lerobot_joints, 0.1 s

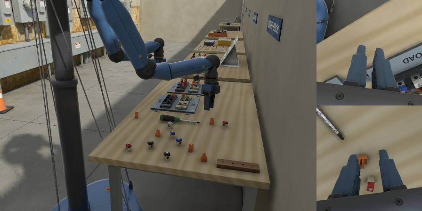R joints 6 19 80 0 -99 49, 548 -267 82, 0 0 -100, 82 57 0, 32. L joints 16 13 91 0 -104 -91, 501 339 97, 0 1 -100, 97 26 0, 14. Torso joints 818. Base. Camera -138 -1402 564, 32 88 -34, 94 -34 0
{"right_j1.pos": 6.2, "right_j2.pos": 18.7, "right_j3.pos": 80.5, "right_j4.pos": 0.0, "right_j5.pos": -99.2, "right_j6.pos": 49.2, "right_grip.pos": 34, "left_j1.pos": 16.2, "left_j2.pos": 13.5, "left_j3.pos": 90.7, "left_j4.pos": -0.3, "left_j5.pos": -104.0, "left_j6.pos": -91.4, "left_grip.pos": 15, "t1.pos": 818.3, "forward.pos": 0.0, "left.pos": 0.0, "turn_left.pos": 0.0}

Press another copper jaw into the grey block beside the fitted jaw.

{"right_j1.pos": 10.1, "right_j2.pos": 19.4, "right_j3.pos": 77.0, "right_j4.pos": 0.0, "right_j5.pos": -96.4, "right_j6.pos": 47.8, "right_grip.pos": 34, "left_j1.pos": 16.2, "left_j2.pos": 13.5, "left_j3.pos": 90.7, "left_j4.pos": -0.3, "left_j5.pos": -104.0, "left_j6.pos": -91.4, "left_grip.pos": 15, "t1.pos": 818.3, "forward.pos": 0.1, "left.pos": 0.1, "turn_left.pos": 0.0}
